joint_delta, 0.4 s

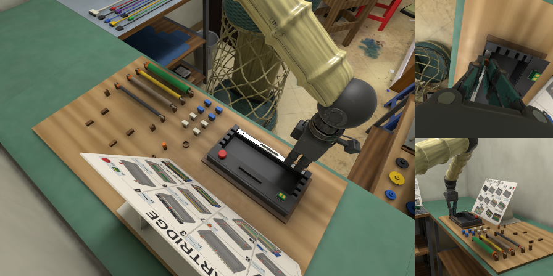R joints 110 -17 58 76 -57 -61 -4, 651 375 74, -1 0 -100, 99 -14 -1, 11. Torso joints 619. Camera 986 290 585, -45 -26 -85, -51 86 1

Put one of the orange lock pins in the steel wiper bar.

R492497494498495507502489
